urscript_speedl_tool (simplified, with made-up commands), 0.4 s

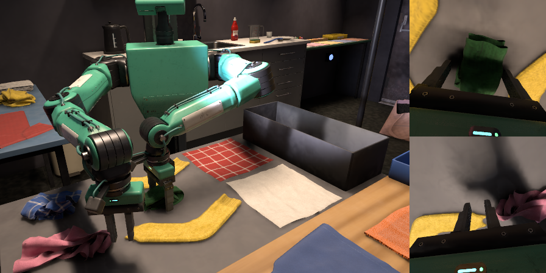R -189 459 527, 0 100 0, -100 0 -10, 26. L -139 519 753, -1 100 0, -56 0 83, 99. Base. Camera 534, -1 40 92, 100 2 0

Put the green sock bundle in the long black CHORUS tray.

right: speedl(in_tool([0.000, 0.000, 0.000, 0.00, 0.00, 0.00]), a=5)
right: rq_move(196)
left: speedl(in_tool([0.000, 0.000, 0.000, 0.00, 0.00, 0.00]), a=5)
left: rq_move(40)
set_base([0.000, 0.000, 0.000])
